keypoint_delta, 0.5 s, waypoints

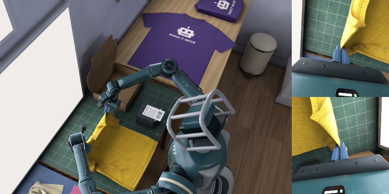R -133 1454 999, -21 98 -7, -89 -16 43, 3. L -243 1449 758, -4 96 28, 92 15 -37, 3. Base. Camera 1579, 5 79 61, 100 -6 0

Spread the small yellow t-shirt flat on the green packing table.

R501499499496499502504500498 L501499499504500500496499503 B498500500
